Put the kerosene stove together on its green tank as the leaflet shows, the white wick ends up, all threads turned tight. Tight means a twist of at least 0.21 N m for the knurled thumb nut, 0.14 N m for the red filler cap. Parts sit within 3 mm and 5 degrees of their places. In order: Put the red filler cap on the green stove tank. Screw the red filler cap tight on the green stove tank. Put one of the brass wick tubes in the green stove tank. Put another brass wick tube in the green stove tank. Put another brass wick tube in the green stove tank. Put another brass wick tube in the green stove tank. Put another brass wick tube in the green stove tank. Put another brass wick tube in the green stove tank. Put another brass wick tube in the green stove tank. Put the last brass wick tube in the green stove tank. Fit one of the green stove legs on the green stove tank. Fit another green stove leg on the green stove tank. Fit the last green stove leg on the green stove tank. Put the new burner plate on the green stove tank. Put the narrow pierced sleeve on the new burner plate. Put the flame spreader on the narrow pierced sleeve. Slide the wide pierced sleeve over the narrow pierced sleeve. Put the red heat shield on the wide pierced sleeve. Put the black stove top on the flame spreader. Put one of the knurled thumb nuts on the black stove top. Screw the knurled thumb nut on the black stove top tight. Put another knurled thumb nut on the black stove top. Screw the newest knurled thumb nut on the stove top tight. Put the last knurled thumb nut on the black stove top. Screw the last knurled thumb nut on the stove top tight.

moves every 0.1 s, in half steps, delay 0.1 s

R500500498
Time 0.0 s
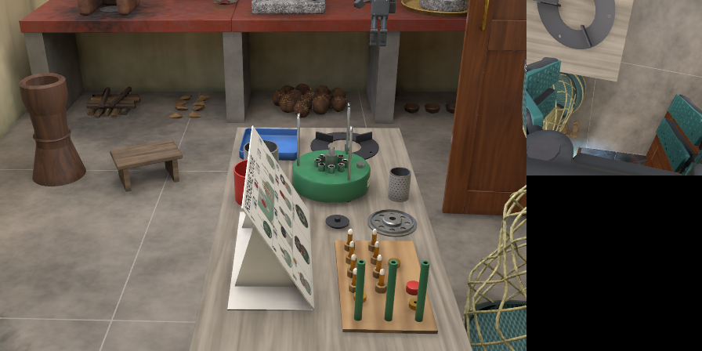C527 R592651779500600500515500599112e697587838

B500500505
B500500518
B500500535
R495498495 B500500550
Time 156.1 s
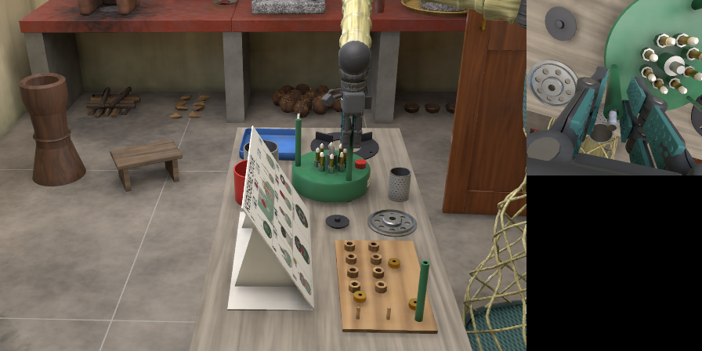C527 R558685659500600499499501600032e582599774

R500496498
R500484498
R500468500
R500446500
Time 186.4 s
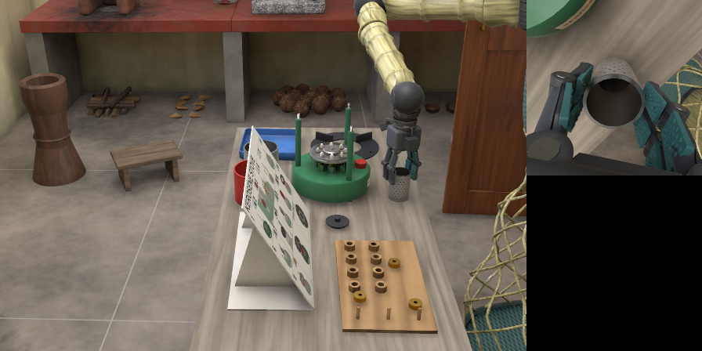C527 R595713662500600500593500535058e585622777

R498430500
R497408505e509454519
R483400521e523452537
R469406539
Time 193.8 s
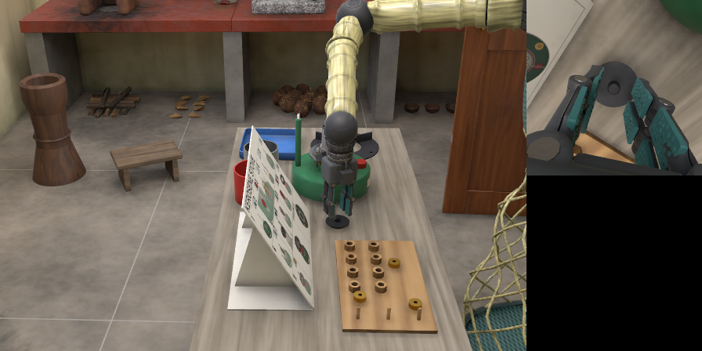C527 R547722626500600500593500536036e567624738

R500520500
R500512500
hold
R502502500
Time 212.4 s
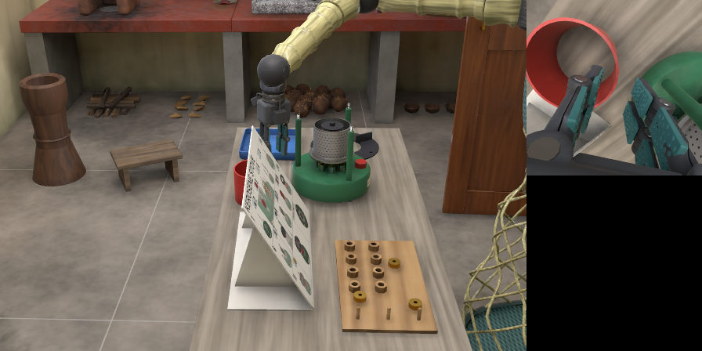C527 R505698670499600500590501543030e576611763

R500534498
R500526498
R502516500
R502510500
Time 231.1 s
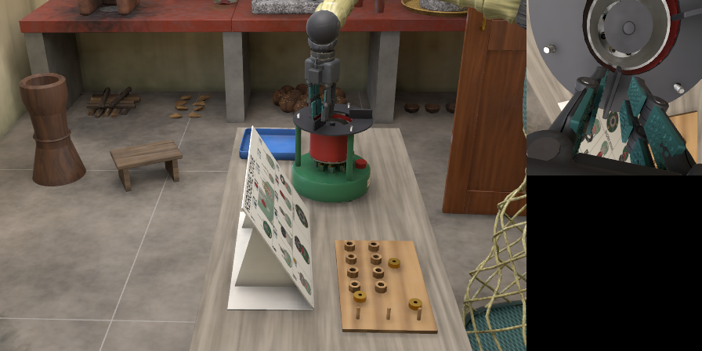C527 R538664665500600500584500446026e584594776

R531498421502462500500e466500444
R535524408502456500500e460512435
R537540406500456500500e460518429
R539546406500456500500e461518427
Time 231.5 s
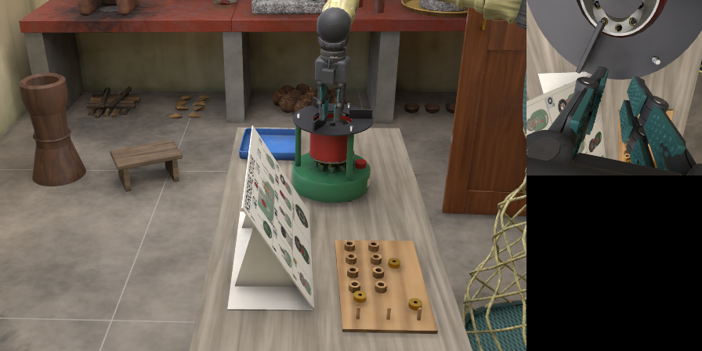C527 R545664647500600501596501473026e575594761

R539552408500456500534e463524422
R537552408500456500500e467524424
R538552410498456500500e470524419
R538552410498456500500e472530417
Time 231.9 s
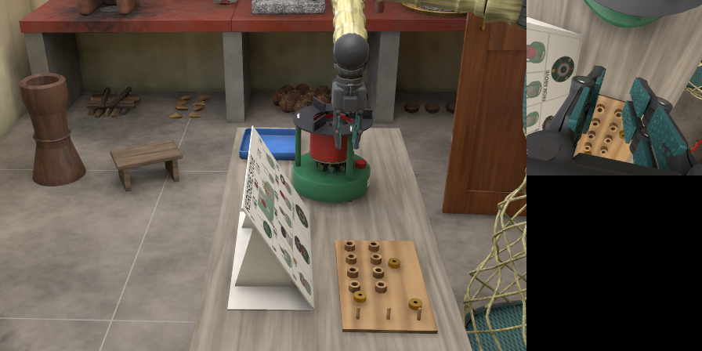C527 R553673630500600501600500502042e569598747

R538548410500456500500e475530413
R537552408500456500500e477530410
R538552410498456500500
R536550410498456500500
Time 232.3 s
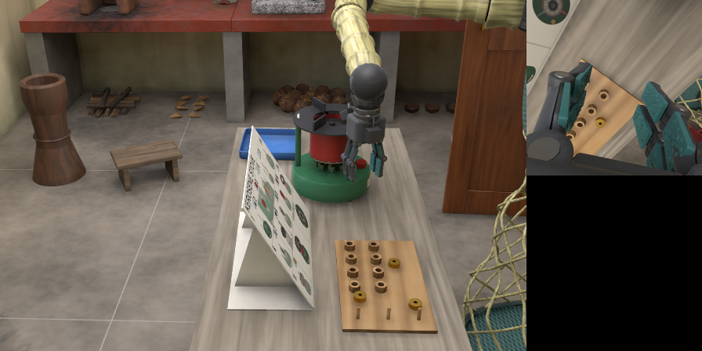C527 R561685610500600501593500536060e564604727

R538558412500458500500
R536556410498458500500e495542410
R532556415498460500500
R532556425498462500500
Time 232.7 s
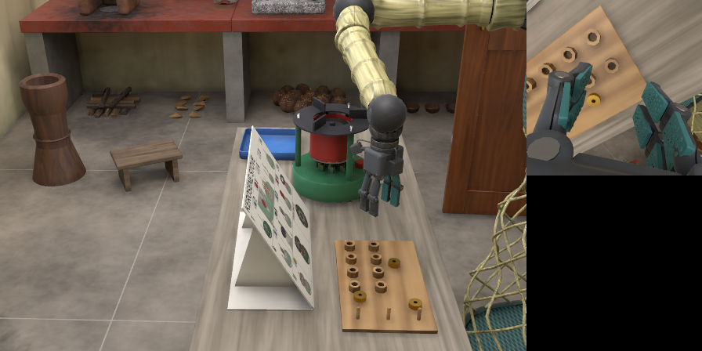C527 R570699588500600501574499568060e562614701

R527550436498468500500
R520542455498478502500
R510530472498486502500
R506520487
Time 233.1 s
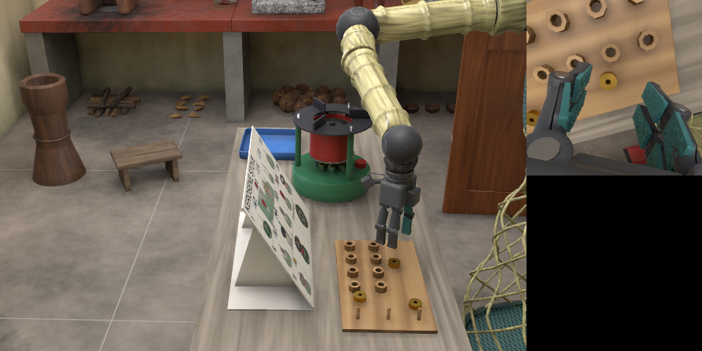C527 R575708576500600501559500581060e563618691

R501512496500498500500
hold
hold
hold
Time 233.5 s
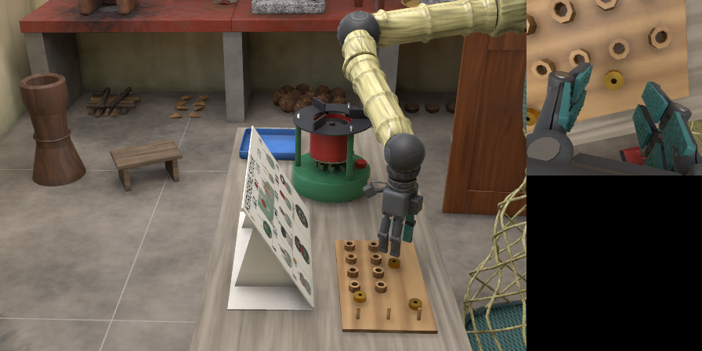C527 R576711574500600501556500583060e563620688

hold
hold
R498500500
hold
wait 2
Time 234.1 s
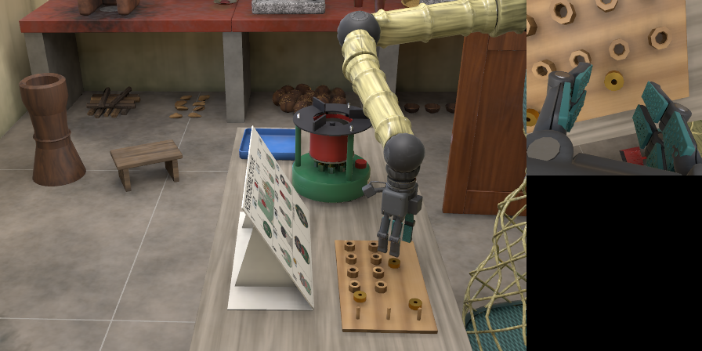C527 R576711574499600500556500583060e563620689

R502512500500500500479
R502526500
R502542500e504530497
R502548500
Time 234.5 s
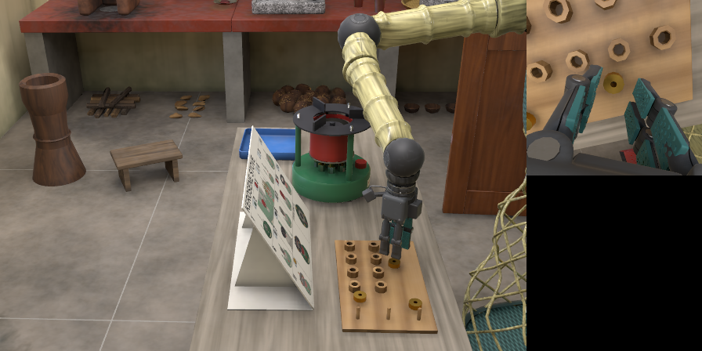C527 R576715574500600500556500583039e563621688

R502544500
R500530500
R500518500
R502510500
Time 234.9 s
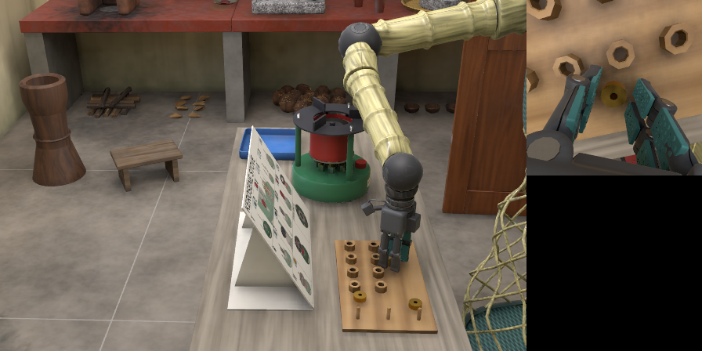C527 R576724574500600500556500583039e564627687

R502506500
hold
hold
R500498500500500500461
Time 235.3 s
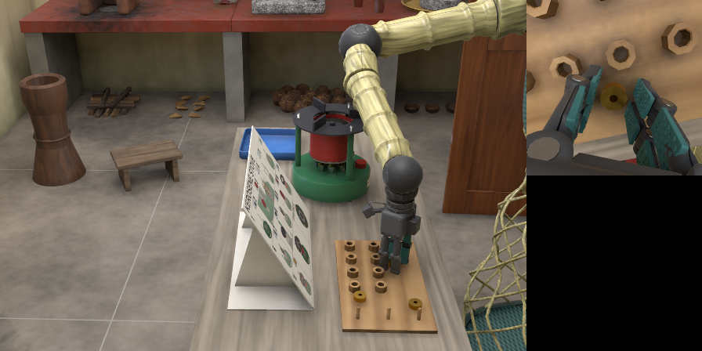C527 R576725574500600500556500583039e564628687

hold
hold
hold
hold
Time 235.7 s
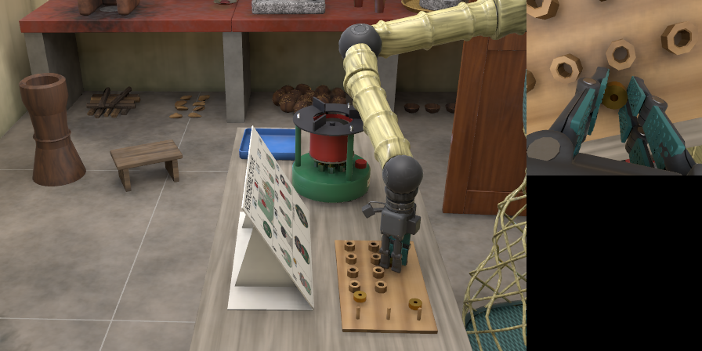C527 R576725574500600500556500583024e564628687

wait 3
R500482500
R500462502
R495434509500496500500
R489412522500492500500e491450536
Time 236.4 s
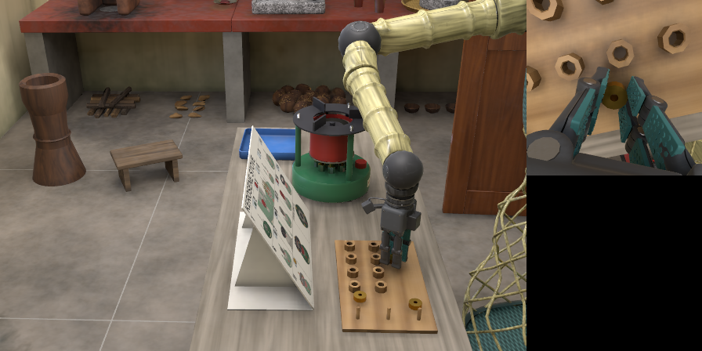C527 R576719575500600500556500583024e563623689

R479406539500488498500e491450552
R470416559502482498500e493450564
R463424570502478500500
R462430576500474500500
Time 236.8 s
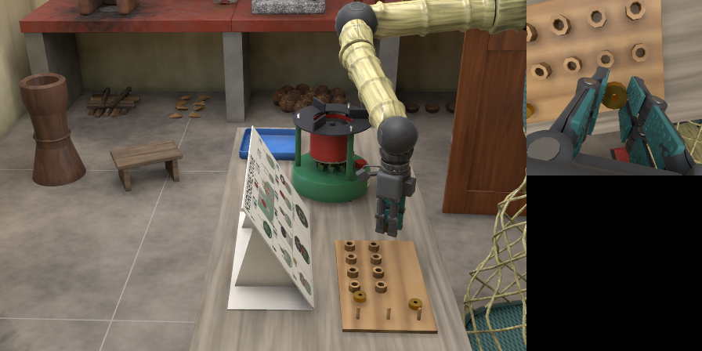C527 R572702583500600500548500588024e562614699

R461436580500472498500
R457440583502472498500
R455444585502472500500e511470589
R456446587502472500500
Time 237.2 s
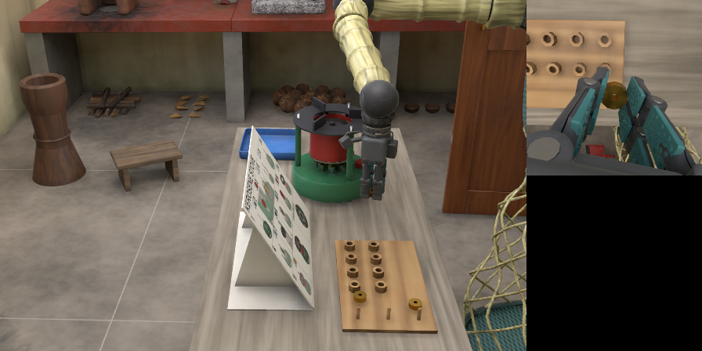C527 R563688600500600500529500596024e562604717

R458450589502472500500
R456452589500470500500
R456452589500470500500e524482581
R456454589502470500500e528482581
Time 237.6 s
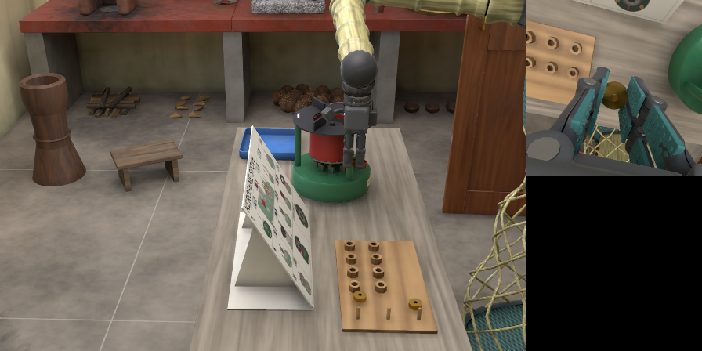C527 R553676619499600500507500600024e566597737

R454456589502470500500e529482575
R454456589502470500500e531486574
R456456589500470500500
R456460591502470500500
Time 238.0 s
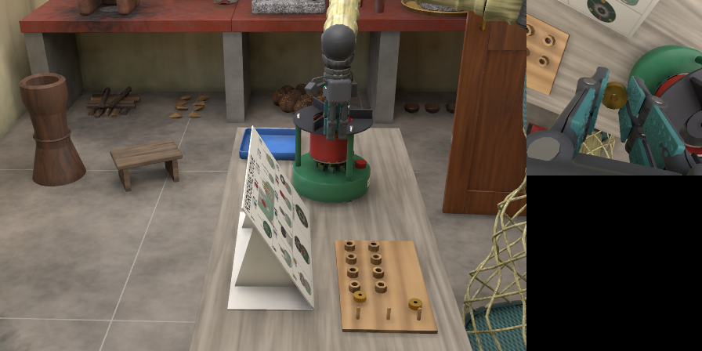C527 R543667639499600500484500599024e573594755

R454460591502470500500
R454464591500470500500
R454466591500470500500e534502558
R454472591502470500500
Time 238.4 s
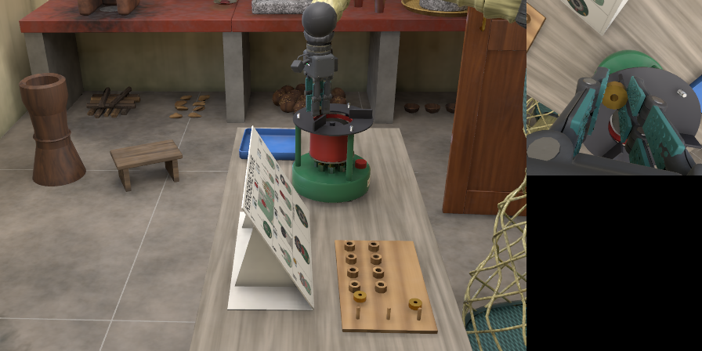C527 R533658659500600500462500592024e581591770

R456484587502472500500
R461494578502474500500
R473508554500482500500
R486520530500490502500
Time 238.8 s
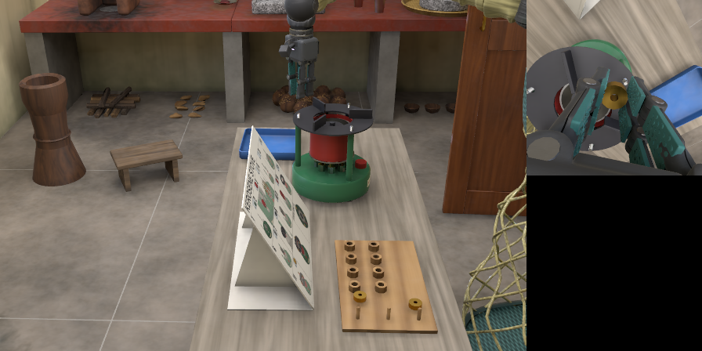C527 R523654678500600500443500582024e587592780

R495522511
R498514502
R502506500
hold
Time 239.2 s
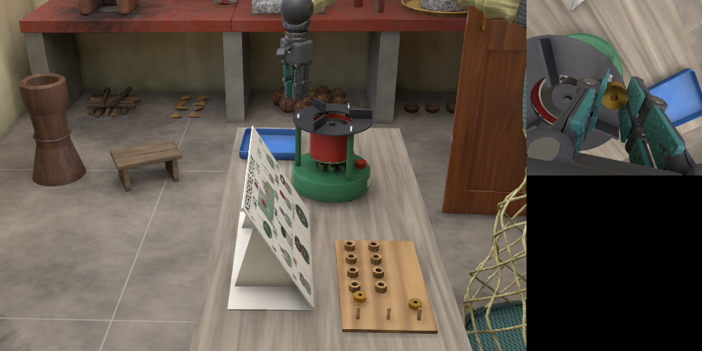C527 R521658683499600500439500579024e589594782

hold
R500498498
hold
hold
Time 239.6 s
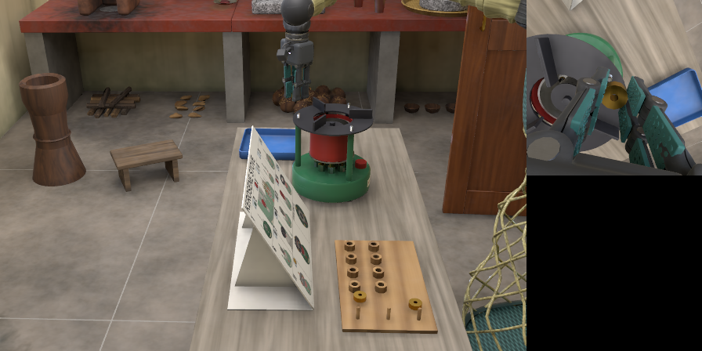C527 R521659683499600500439500579024e589594782

R502498498
R501498496
hold
hold
hold
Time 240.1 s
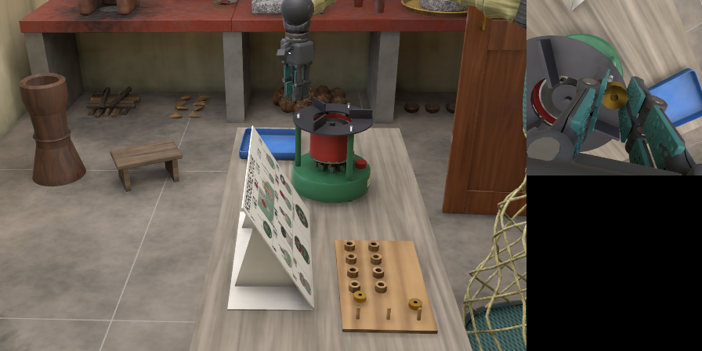C527 R521658682499600500439500579024e588594782

R506514499
R510530497
R508538497e498520500
R506536497500498500500e498520500
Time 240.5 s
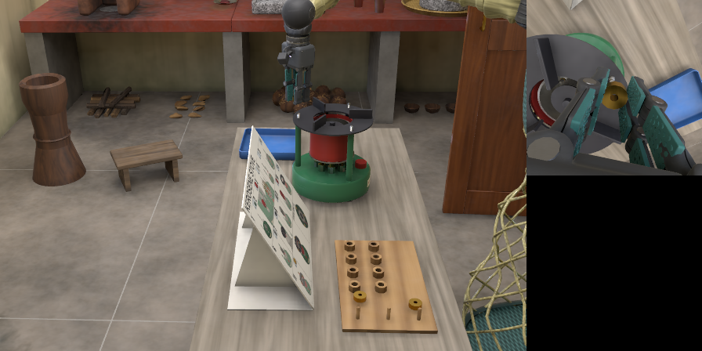C527 R523662682500600500439500579024e588595782

R504530499e498514498
R502516500e500510502
R502504498e500502500
Re500498500
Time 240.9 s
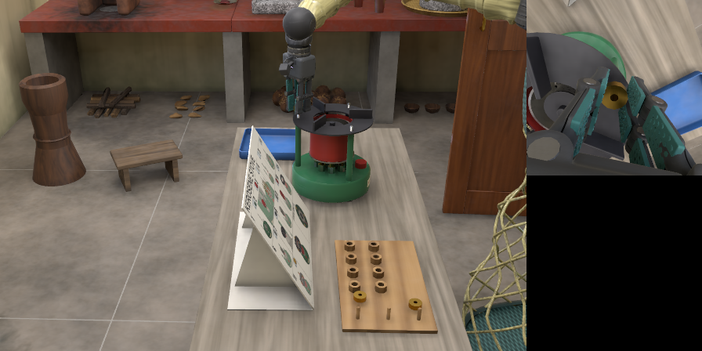C527 R523668682500600500438500579024e588598782

hold
hold
hold
R500502500
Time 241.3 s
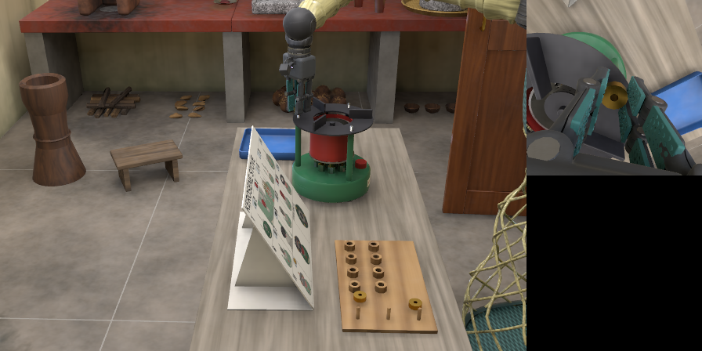C527 R523668682500600500438500579024e588598782

R500506500
R500508498
R502508498
R502508500
